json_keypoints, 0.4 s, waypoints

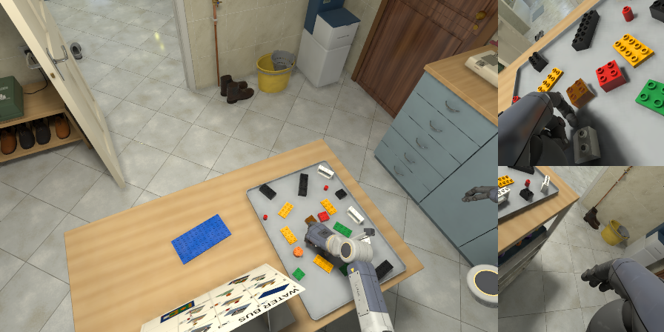R 470 -401 1041, 0 0 -100, 100 0 0, 96, tips 15 -12 123, 21 106 124, 4 106 125, -13 107 122, -28 104 102. L 704 45 867, 0 0 -100, -100 3 0, 34, tips 15 -13 110, 18 -81 111, 6 -44 72, -10 -40 62, -22 -39 58. Base. Camera 545 475 1845, 47 -33 -82, -53 -84 4
{"right": {"points": [470.6, -400.5, 1161.1, 412.2, -400.7, 1041.3, 528.2, -400.7, 1040.9], "thumb": [15.0, -12.0, 123.1], "index": [21.1, 105.6, 124.2], "middle": [4.0, 106.3, 125.3], "ring": [-12.5, 106.7, 121.6], "little": [-28.1, 104.4, 102.2]}, "left": {"points": [703.8, 44.0, 987.1, 676.5, 45.2, 867.1, 730.7, 43.8, 867.0], "thumb": [15.1, -13.2, 109.8], "index": [17.9, -80.8, 110.7], "middle": [6.1, -44.1, 71.6], "ring": [-10.1, -40.3, 61.9], "little": [-21.7, -39.4, 57.7]}, "base": [0.0, 0.0, 0.000]}

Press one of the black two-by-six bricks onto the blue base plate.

{"right": {"points": [470.5, -400.6, 1161.1, 412.2, -400.8, 1041.2, 528.2, -400.8, 1040.9]}, "left": {"points": [699.6, 41.9, 1009.3, 672.4, 44.1, 889.3, 726.3, 40.8, 889.2], "thumb": [15.1, -12.7, 109.7], "index": [15.7, -80.3, 110.8], "middle": [6.1, -43.3, 74.1], "ring": [-10.0, -40.2, 64.6], "little": [-21.7, -39.5, 59.4]}}
